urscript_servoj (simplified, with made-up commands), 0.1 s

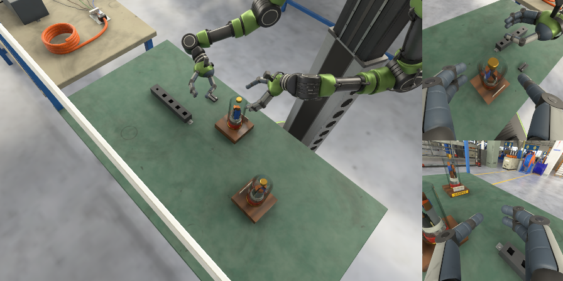R joints 10 13 62 63 -106 -23, 556 -76 180, 44 86 -27, 89 -39 23, 31, tips 0 -25 145, 12 23 147, -12 24 147. L joints -13 -30 124 54 -64 50, 395 45 229, 70 -30 -65, -39 -92 0, 90, tips 0 54 146, 12 -53 147, -12 -53 147. Torso joints 842. Base. Camera 813 612 1039, -21 -46 -86, -93 38 3
right: servoj([0.1668, 0.2328, 1.0888, 1.0947, -1.8584, -0.4060])
right: rq_move(192)
right: set_thumb([0.000, -0.025, 0.145])
right: set_index([0.012, 0.023, 0.147])
right: set_middle([-0.012, 0.024, 0.147])
left: servoj([-0.2333, -0.5222, 2.1590, 0.9475, -1.1217, 0.8737])
left: rq_move(73)
left: set_thumb([0.000, 0.054, 0.146])
left: set_index([0.012, -0.053, 0.147])
left: set_middle([-0.012, -0.053, 0.147])
set_torso([0.842])
set_base([0.000, 0.000, 0.0000])

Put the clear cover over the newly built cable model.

left: servoj([-0.2082, -0.5959, 2.3290, 0.9237, -1.1986, 0.9418])
left: rq_move(71)
left: set_thumb([0.000, 0.055, 0.146])
set_base([0.000, 0.000, 0.0002])
